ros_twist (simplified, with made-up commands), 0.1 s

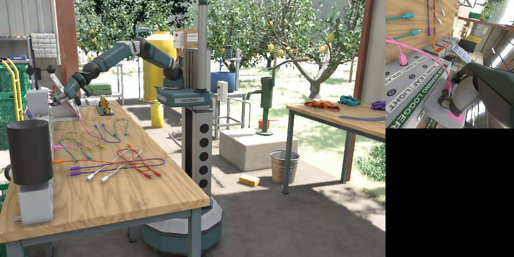R 742 510 219, 87 -4 -49, 2 100 -5, 5, tips 25 33 107, 18 60 108, 7 45 63. Base. Camera 697 2003 482, -35 -90 -25, -93 36 1

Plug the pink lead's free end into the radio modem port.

twist: {linear: {x: 0.003, y: -0.001, z: 0.000}, angular: {x: 0.00, y: 0.00, z: 0.00}}
gripper: {position: 0.000}
thumb: {thumb_x: 0.000, thumb_y: 0.000, thumb_z: 0.000}
index: {index_x: 0.000, index_y: 0.000, index_z: 0.000}
middle: {middle_x: 0.000, middle_y: 0.000, middle_z: 0.000}
cmd_vel: {linear: {x: 0.000, y: 0.000}, angular: {z: 0.00}}
